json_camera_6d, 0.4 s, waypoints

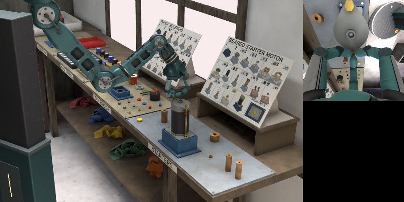R 95 -19 1873, 0 92 40, -100 -3 6, 9, tips 0 -13 138, 12 7 139, -9 5 136. Base. Camera 951, 0 -92 -40
{"arm": {"position": [0.095, -0.019, 1.873], "rotation": [-0.071, 0.399, -0.914, -0.997, -0.032, 0.064], "gripper": 0.009, "thumb": [0.000, -0.013, 0.138], "index": [0.012, 0.007, 0.139], "middle": [-0.009, 0.005, 0.136]}, "base": [0.000, 0.000, 0.000]}

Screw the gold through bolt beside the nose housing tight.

{"arm": {"position": [0.097, -0.008, 1.878], "rotation": [-0.199, 0.397, -0.896, -0.980, -0.077, 0.184], "gripper": 0.007, "thumb": [0.000, -0.012, 0.136], "index": [0.011, 0.007, 0.137], "middle": [-0.010, 0.006, 0.136]}, "base": [0.000, 0.000, 0.000]}
